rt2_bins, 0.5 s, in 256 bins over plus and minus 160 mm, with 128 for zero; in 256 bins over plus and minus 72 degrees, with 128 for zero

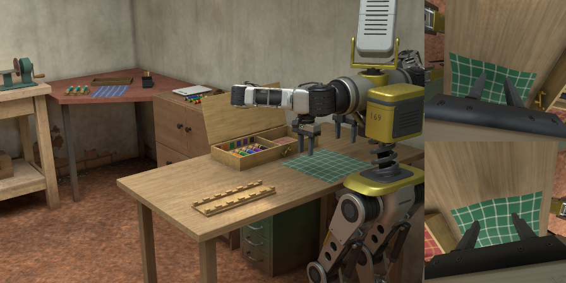R 341 -177 90, 0 0 -100, -99 -15 0, 69. L 305 66 93, 0 1 -100, 99 14 0, 40. Base. Camera -1274 1376 833, 83 -46 -32, -50 -87 -4

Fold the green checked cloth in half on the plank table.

0 129 122 122 128 128 128 129 129 123 121 128 128 128 163 128 128 128
